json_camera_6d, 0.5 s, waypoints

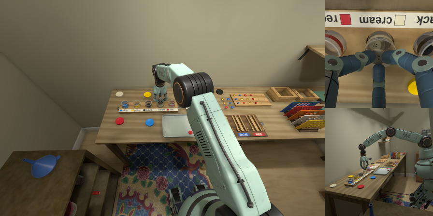R -14 -56 877, 0 62 78, -88 -36 29, 11, tips 0 -14 145, 11 7 145, -12 7 145. Base. Camera 734, 0 -62 -79
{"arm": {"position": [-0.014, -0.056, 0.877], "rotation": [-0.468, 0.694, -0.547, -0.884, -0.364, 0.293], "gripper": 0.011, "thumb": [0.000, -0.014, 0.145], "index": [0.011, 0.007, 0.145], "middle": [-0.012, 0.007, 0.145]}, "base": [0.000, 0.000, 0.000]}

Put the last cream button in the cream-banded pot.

{"arm": {"position": [-0.015, -0.056, 0.878], "rotation": [-0.468, 0.701, -0.538, -0.884, -0.371, 0.285], "gripper": 0.000, "thumb": [0.000, -0.010, 0.143], "index": [0.005, 0.003, 0.142], "middle": [-0.006, 0.004, 0.142]}, "base": [0.000, 0.000, 0.000]}
